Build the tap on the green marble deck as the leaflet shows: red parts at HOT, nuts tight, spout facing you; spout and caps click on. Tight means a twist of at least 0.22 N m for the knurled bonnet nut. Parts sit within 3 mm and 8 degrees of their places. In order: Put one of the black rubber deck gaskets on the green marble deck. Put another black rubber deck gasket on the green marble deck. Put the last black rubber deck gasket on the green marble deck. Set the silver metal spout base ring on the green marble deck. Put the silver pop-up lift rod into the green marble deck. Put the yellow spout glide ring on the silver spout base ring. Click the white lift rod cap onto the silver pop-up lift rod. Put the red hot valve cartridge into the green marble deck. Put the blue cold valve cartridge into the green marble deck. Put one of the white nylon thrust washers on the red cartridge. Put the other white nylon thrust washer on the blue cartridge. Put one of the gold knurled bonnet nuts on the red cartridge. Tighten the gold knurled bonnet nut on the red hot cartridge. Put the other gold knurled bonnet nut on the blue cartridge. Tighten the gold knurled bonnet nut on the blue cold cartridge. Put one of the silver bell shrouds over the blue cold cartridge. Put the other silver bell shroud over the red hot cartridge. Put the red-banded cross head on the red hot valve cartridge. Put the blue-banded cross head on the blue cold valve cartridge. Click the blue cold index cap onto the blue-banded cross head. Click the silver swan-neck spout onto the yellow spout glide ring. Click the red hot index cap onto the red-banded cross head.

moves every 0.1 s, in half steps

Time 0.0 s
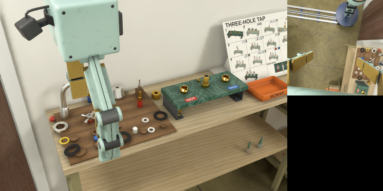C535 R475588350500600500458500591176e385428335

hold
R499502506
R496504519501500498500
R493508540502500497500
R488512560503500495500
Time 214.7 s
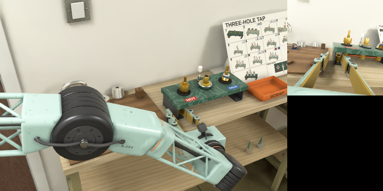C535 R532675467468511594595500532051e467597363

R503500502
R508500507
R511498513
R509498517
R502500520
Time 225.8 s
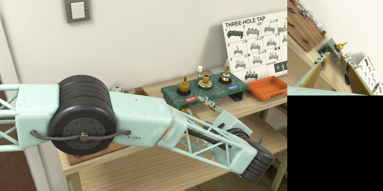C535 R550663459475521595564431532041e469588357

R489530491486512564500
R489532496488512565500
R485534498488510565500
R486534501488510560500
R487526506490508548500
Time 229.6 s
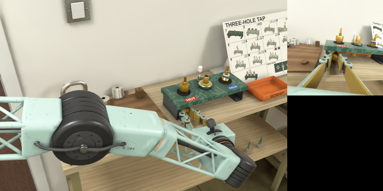C535 R542675467473517595596500527026e467600361

R510498464
R511498462
R511498462
R511496462
R507498472
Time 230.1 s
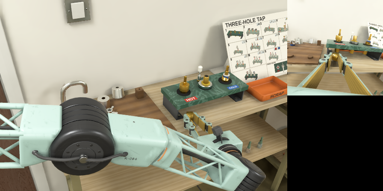C535 R545674456473518595596500527026e468600355

R504500481
R501500494
hold
hold
hold
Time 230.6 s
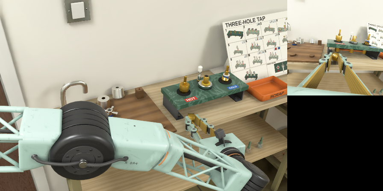C535 R546674454473518595596500527026e468601354

R497496498500502500500
R493490496499504502500
R486482492495508501500
R478476490489510503500
R470476487486510504500
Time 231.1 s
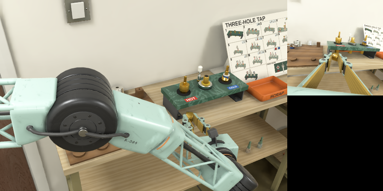C535 R543671452482518597598502517026e471581353

R464480486484508504500
R458484485483510506500
R452482483483512506500
R446484485483514506500
R441486486482516508500
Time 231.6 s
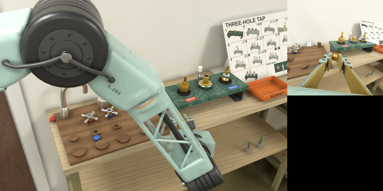C535 R530667448498529596600508500026e469547354

R437486493481518509500
R437486505479520508500
R438490519479520508500
R439494529481522509500
R442498536481522509500
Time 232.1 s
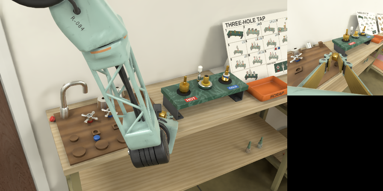C535 R515664450515543589597513478026e459519363

R445498538482520508500
R453504533484516507500
R464510525488512505500
R478518517494508503500
R487520511
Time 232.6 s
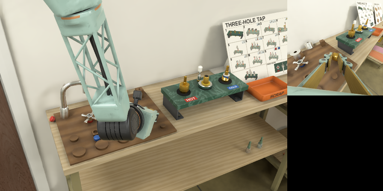C535 R504667457525554580591514462025e450508376

R494520506
R498516503
R499510502
R499506502
hold
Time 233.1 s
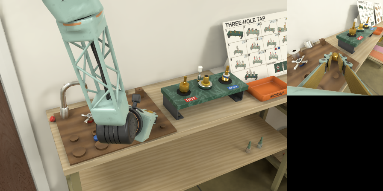C535 R503670458526553581591514462025e451511378

hold
R498504499
R498502499500500500518
hold
hold
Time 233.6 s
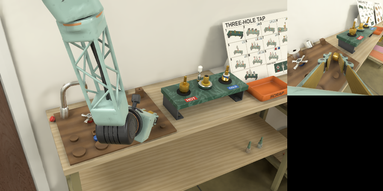C535 R503670458526553581591514462039e451511378

hold
R500498500498500499509
R499494495
R497488489500498500500
R497482482500494500500
